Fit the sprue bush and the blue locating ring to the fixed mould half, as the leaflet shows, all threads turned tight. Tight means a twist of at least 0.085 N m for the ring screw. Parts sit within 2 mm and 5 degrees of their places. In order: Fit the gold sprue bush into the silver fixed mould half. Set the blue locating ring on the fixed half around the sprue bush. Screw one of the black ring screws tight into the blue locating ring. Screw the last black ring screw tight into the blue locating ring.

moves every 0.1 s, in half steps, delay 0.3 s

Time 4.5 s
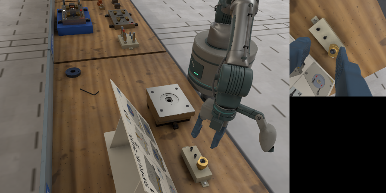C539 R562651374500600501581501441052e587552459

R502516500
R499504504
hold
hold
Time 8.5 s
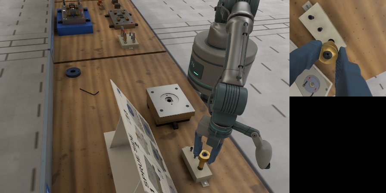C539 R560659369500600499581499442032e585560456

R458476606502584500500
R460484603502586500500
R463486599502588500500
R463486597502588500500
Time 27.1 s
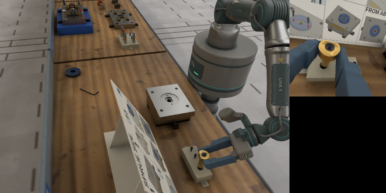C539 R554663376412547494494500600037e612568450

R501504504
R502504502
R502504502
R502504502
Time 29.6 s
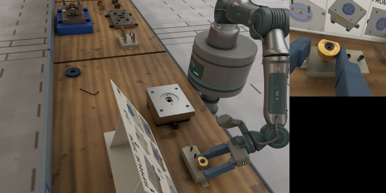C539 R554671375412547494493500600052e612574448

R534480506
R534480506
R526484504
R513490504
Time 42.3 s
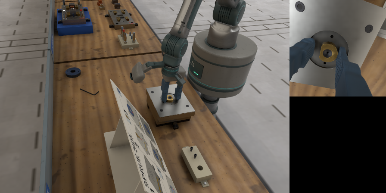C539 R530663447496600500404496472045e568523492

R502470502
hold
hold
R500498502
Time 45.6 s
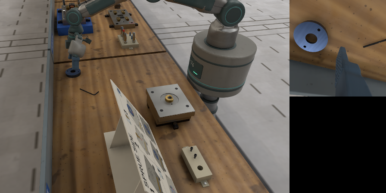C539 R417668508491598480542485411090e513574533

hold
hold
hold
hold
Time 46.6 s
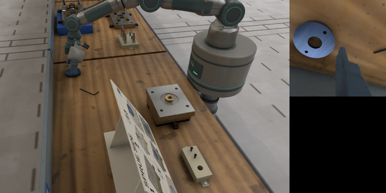C539 R415676509491597480544485411090e511582534

R507510505502500500500
R511524510
R509528510
R505520505
R504512501
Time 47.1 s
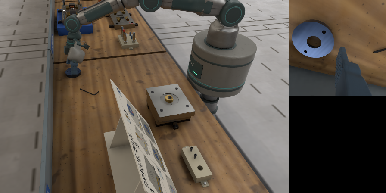C539 R415677509491598480544486411090e511582533

hold
hold
hold
R502496502500498502460
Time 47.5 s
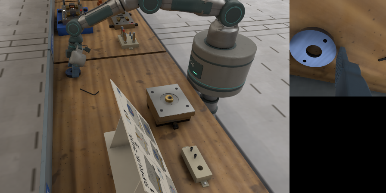C539 R416682511491598480544486411090e511584534

R501496504500498502460
R501496504500500500460
hold
R504496499500500500460
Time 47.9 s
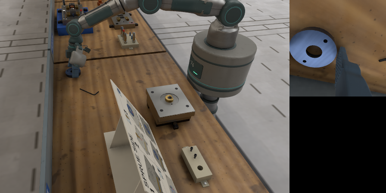C539 R416682511491598480545486412090e511585534

R504496499500500500490
R504496499500500500490
R504496499500500500490
hold
hold
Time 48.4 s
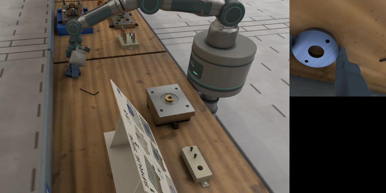C539 R415682511491598480545487412079e510585534

R504476499
R509454497500502502500
R524430488500508502500
R549422474502514500500
R575434454502518500500
R593456441502522500500
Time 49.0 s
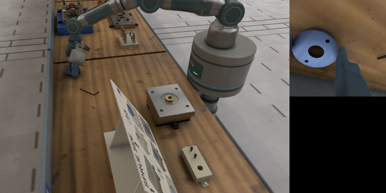C539 R415679511491598480544486411079e511582534

R602474436500526500500
R602476438500530500500
R602476438500532498500
R604476438502532498500
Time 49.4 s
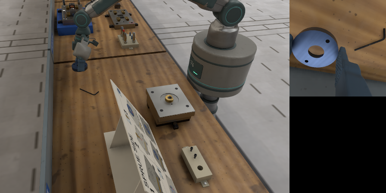C539 R429667502488597481532486406079e519557529

R604478438502534498500
R604478438500536500500
R602476438500536500500
R602476438502536500500
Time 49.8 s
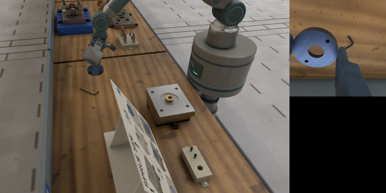C539 R447663491484597484513486402079e531539521

R602476438502538498500
R602478438500538498500
R603478440500536498500
R603478440500536500500
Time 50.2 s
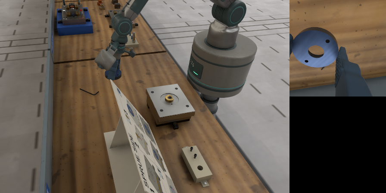C539 R471659476480597489484486402079e545528513

R603476440500534500500
R603478440500532498500
R601478440502530498500
R599478442502528498500
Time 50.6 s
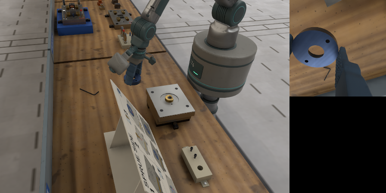C539 R492655463477597495459486410079e558522505

R592482447500524498500
R583488453500518498500
R565504464500514498500
R549518474500510498500
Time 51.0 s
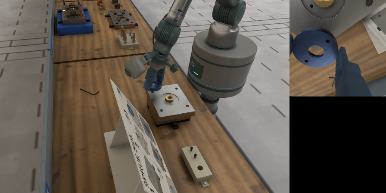C539 R512652450477597501440486421079e570518498

R526528488
R511526498
R502514502
hold
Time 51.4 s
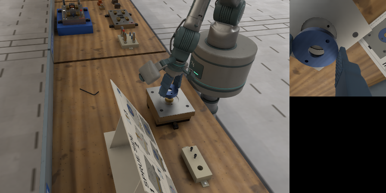C539 R526653441477597503432486428079e576519493

hold
hold
hold
hold
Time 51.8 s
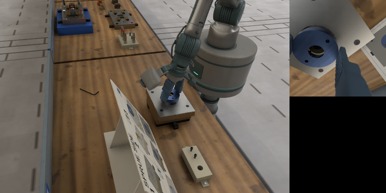C539 R527657440477597503431486429079e575521490

R501496506
hold
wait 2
R500496502
R499500504
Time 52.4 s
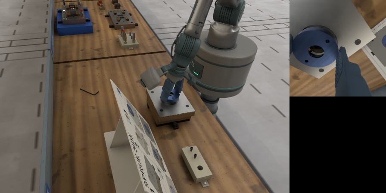C539 R527657441477597503431486428079e575521490

R501504506
R501506504
R502504502
R502504502
R501506504
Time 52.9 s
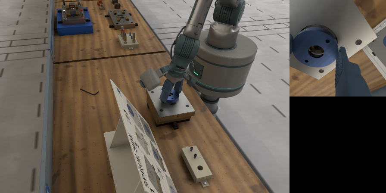C539 R527659441477597503431486428079e575522490

R501504504
R501504504502502500500
R501504504
R501504504
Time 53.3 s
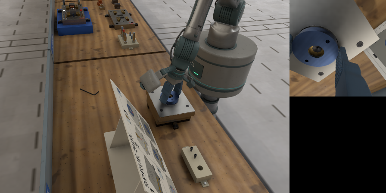C539 R527661441477597503431486429079e574523489

R501504504
R501506504
hold
hold
R501504504498498500500
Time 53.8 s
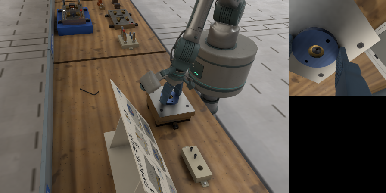C539 R527661441477597504431487429079e574524488

R501502504496498497500
R502498502496500497500
R502500502498500498500
hold
R502502502
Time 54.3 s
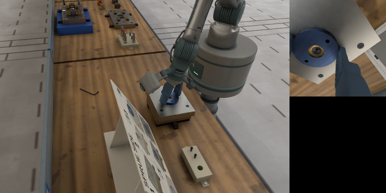C539 R527662441478598503431486429079e573524488

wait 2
R502502502500500500511
R500500502
R500498500
R498496500
R500486500
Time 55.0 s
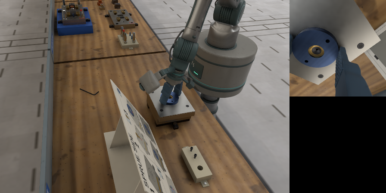C539 R527662441479598502431486429079e573524489

R502474502
R501460504
R501458504
R502470502
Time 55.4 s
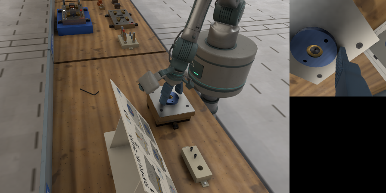C539 R527661440479598502431487429090e573523489

R502488502
hold
hold
R502478498498494500460
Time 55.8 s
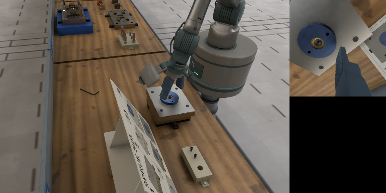C539 R527654441479598502431486429090e575520492

R508462487498484500460
R519464461498462500460
R532484432496442497460
R539502415494426497460
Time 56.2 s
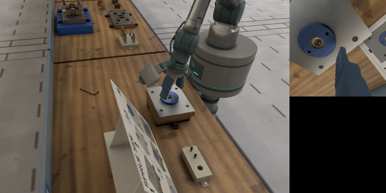C539 R527653440479598502432486428090e576519493

R538510417495418495476
R537512423495414495500
R534512429495414493500
R534512433495412491500
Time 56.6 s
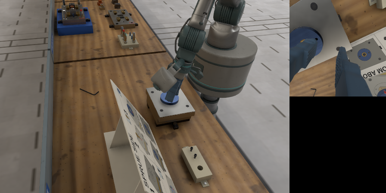C539 R532649428481598492463486408031e579519491

R536512433495412491500
R536512433497414491500
R538512433499414492500
R538512431501414492500
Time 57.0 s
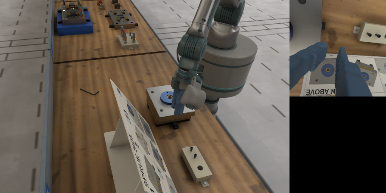C539 R539652412494598483523485404021e577524485

R538514431501416492500
R538518429501420492500
R536524433503428494500
R527536450503444496500
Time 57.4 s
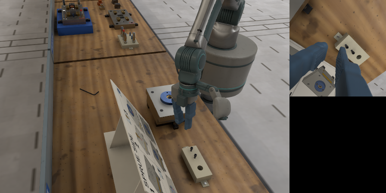C539 R546655398510598485574482435021e575535476

R519542469500462498500
R508540487498482498500
R505530497498494500500
R502516502
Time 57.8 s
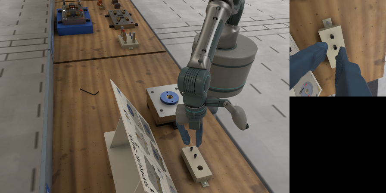C539 R553661384519598496596480479021e575552464

R502502502
hold
hold
R506514503500500500496
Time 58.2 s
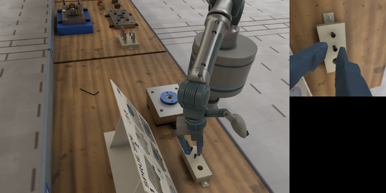C539 R554668382521598497597479488021e574559460

R510528504
R508534503502502502500
R504524503
R502512502
hold
